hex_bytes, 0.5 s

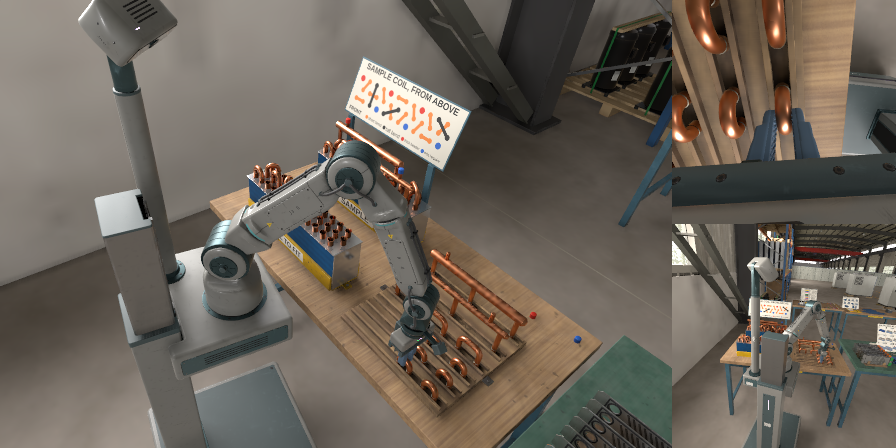R 243 1055 741, -1 100 0, -79 -1 -62, 15. Base. Camera 1097, 4 64 77, 100 -6 0

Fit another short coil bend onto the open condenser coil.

7B47F96628007FF7F1FFF800800800
